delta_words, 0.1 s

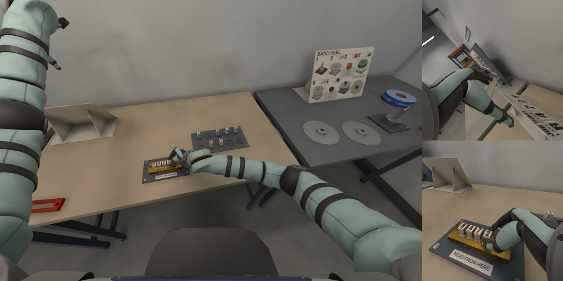R -176 525 314, -67 73 -14, -19 0 98, 11, tips 13 22 104, 13 53 105, 6 38 53. L -577 198 508, -29 94 19, 95 31 -6, 81, tips 13 10 103, 18 -89 104, 3 -89 105. Base. Head 0 47. Camera 1428, 0 77 64, 100 0 0

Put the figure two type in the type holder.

R right 11 up 19 away 3 tipaway 0 open 13t500491500i500511500m500498503 L right 0 tipaway 0t500500500
